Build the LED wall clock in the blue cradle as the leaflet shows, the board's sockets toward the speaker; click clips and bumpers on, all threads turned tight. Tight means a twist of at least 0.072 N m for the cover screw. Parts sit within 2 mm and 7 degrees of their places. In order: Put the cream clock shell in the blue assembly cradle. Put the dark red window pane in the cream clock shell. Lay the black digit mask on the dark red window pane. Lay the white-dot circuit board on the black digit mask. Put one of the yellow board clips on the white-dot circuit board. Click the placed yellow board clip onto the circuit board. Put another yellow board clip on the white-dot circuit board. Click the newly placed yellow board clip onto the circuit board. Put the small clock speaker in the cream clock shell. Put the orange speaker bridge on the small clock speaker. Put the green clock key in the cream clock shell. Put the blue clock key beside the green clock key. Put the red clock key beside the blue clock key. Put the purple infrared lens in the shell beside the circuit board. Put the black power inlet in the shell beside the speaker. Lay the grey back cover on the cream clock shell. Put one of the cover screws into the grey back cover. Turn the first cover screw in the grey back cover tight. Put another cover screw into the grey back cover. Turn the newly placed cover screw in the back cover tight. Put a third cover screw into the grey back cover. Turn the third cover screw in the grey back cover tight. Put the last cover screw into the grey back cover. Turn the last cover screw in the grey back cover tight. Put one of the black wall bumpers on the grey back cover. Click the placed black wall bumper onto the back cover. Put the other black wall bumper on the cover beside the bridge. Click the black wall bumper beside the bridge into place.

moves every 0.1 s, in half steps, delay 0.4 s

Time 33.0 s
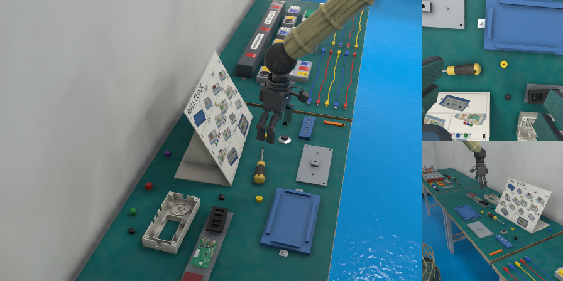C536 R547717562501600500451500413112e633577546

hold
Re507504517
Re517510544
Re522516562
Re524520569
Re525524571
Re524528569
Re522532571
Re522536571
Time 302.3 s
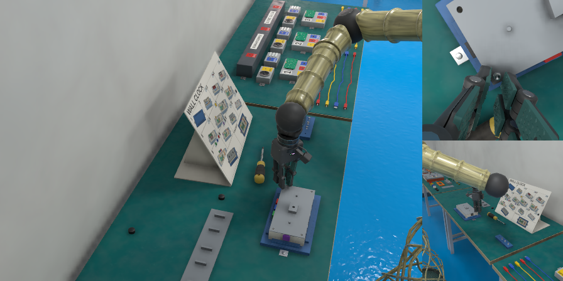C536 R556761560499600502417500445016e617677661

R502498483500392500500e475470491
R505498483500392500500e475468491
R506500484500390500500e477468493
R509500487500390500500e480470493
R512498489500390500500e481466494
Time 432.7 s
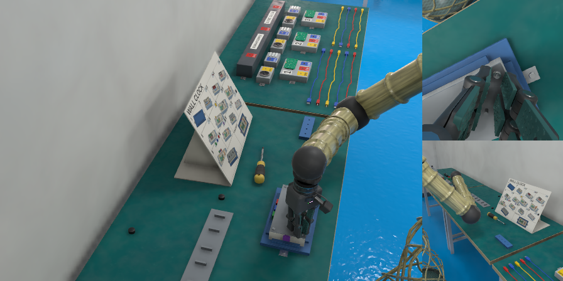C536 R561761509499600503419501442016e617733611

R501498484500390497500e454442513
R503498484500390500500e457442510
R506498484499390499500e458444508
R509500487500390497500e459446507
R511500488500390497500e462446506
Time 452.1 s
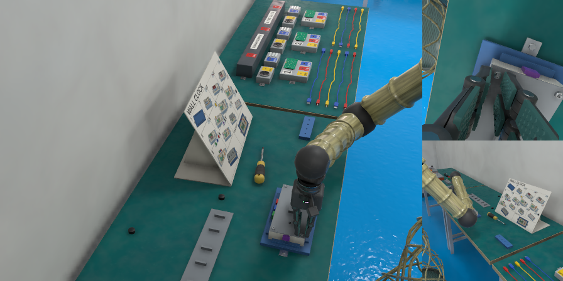C536 R565761510501600503403501525015e622737609

R429496562e487470536
R405498579500502500500e484464539
R396498587499502501500e484462539
R395500588499502501500
R393504590499502501500e468436551
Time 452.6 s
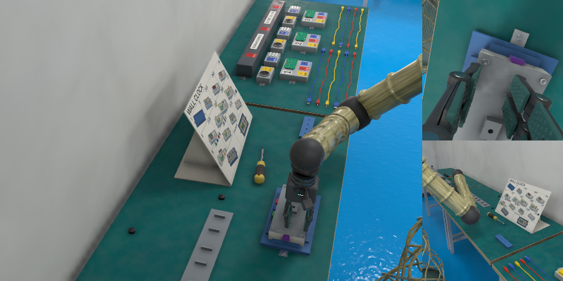C536 R560757514501600502403500525039e618733613

R393510590497502503500e469440544
R397528588497504503500e480462525
R407544580e486482509
R429536562e489488501
R455520538e492492500
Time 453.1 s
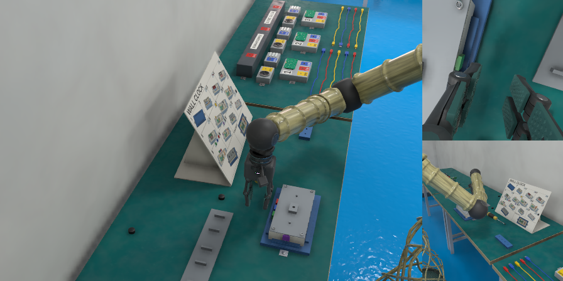C536 R532758537501600501404500527039e611720624

R481508515
R494504500
hold
hold
R500504497500500500492
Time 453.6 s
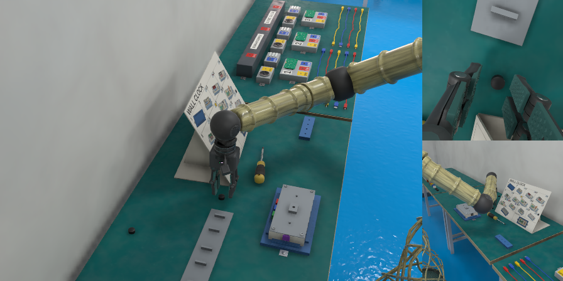C536 R510766556500600500404500529039e607714627

R500510497
R500520497
R499526499
R500522500
R501516499e507510495
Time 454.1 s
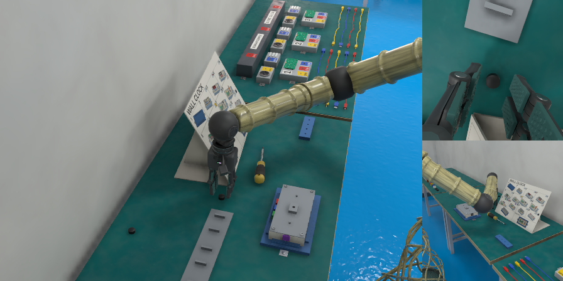C536 R509766556500600500404500529034e607714627

hold
hold
hold
R500500500500500500470
hold
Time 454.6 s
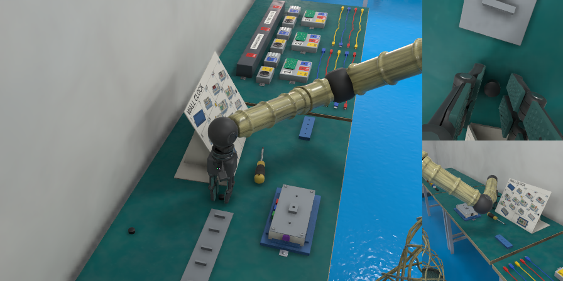C536 R509772556500600500404500529031e607715626

hold
hold
hold
hold
hold
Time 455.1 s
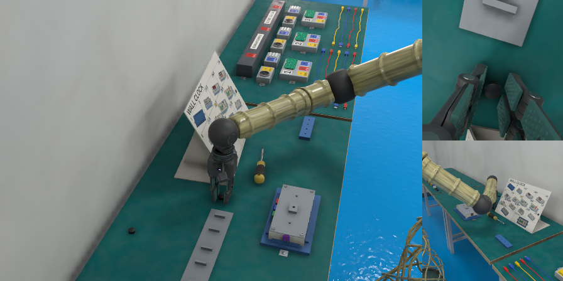C536 R509772556500600500404500529017e607716626

hold
R504484496500496500500
R515466486500486500500
R541444467500462500500e500484518
R569434444500436500500e500480521
R591444425501416499500e498478520
R601464416501404496500e494480513
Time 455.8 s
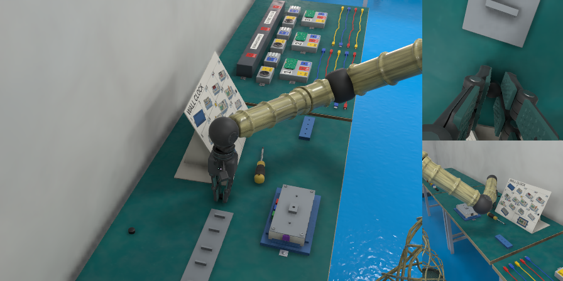C536 R509771555500600500404500528016e607715626

R605484412501400496500e490486505
R605496412500400497500e486488498
R604500413500402497500e481488491
R597502418501408496500e476490484
R571502438501430496500e478494483
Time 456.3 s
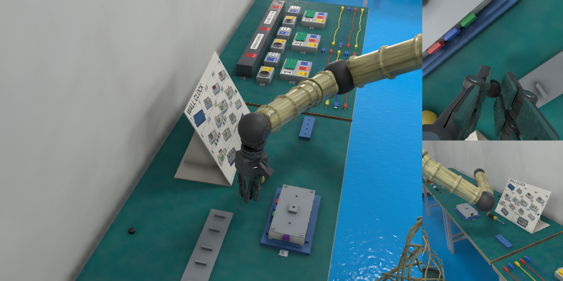C536 R532757538499600501409500458016e607710631

R546504461500456497500e487498488
R522502482499478499500e494498495
R508500494
hold
hold
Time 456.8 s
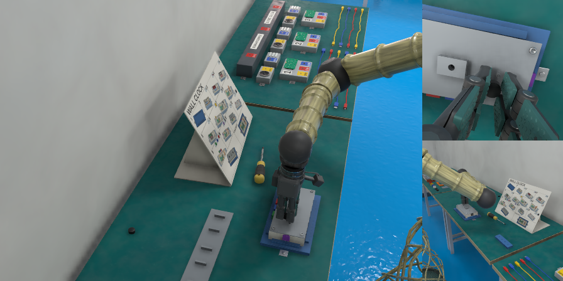C536 R555757518500600502465501406016e602707629

hold
hold
R500506500
R499512501499500501500
R499512501
R500508500
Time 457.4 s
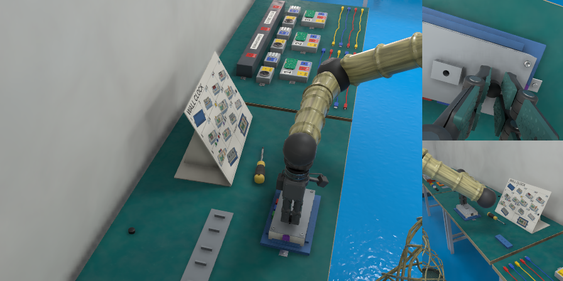C536 R557757517500600501471501404016e601707628

R501508499
R501508499
R500506500
R500502500
hold
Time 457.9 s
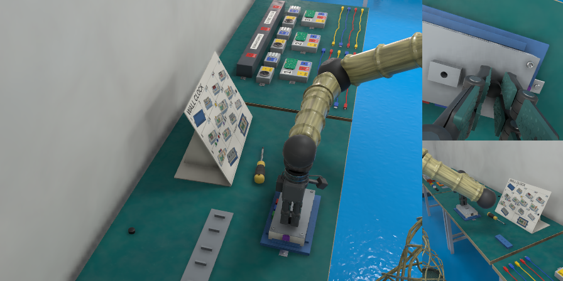C536 R557759517499600500471500404016e602707629

hold
R500500500500500500510
hold
hold
hold
R500498497
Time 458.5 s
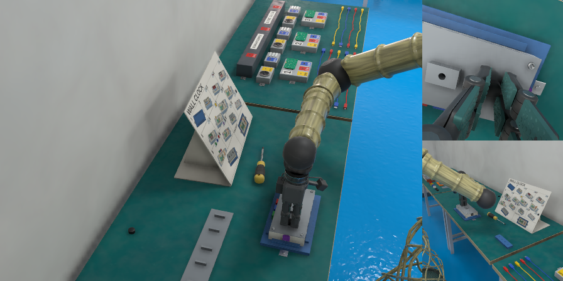C536 R557761517499600500471500404016e602708629

R500492497e503504497
R500488500
R500488500
R500492500
hold
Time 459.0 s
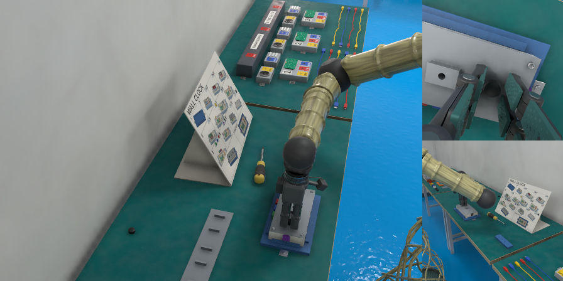C536 R557760517499600500471500404026e602708629

hold
R500498497500500500487
hold
R500500500
hold
hold
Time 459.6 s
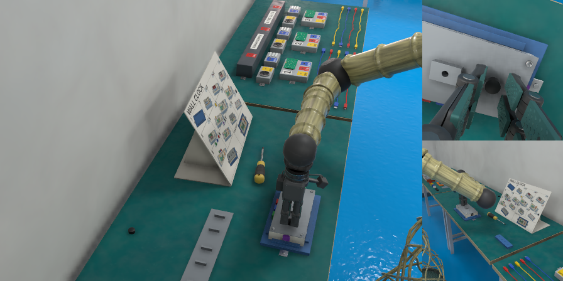C536 R557758517499600500471500404026e602707629

R500504500
R500510500
R501518499
R501526499
R500530500e508516497
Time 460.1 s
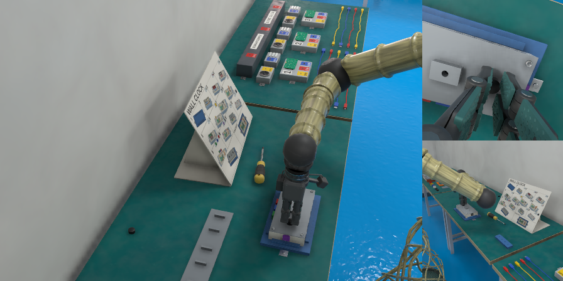C536 R557758517499600500471500404013e602707629

R500534500
hold
hold
hold
R500520500
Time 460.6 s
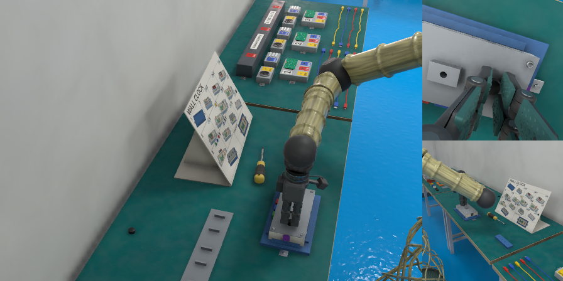C536 R557759517499600500471500404013e602708628

R501504499500502500523
R501488499e501498501
R501474499e499494501
R501476499
R500492500
R499500501
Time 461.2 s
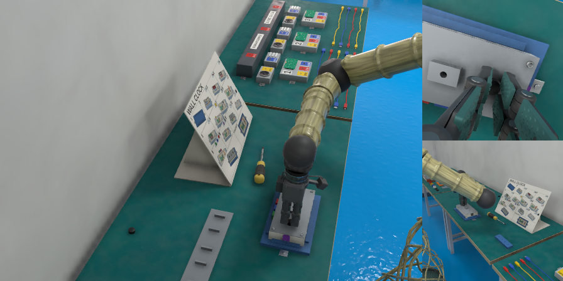C536 R557759517499600501471500404013e602708628

hold
hold
hold
R486498498500500500504
R467498500500500503500
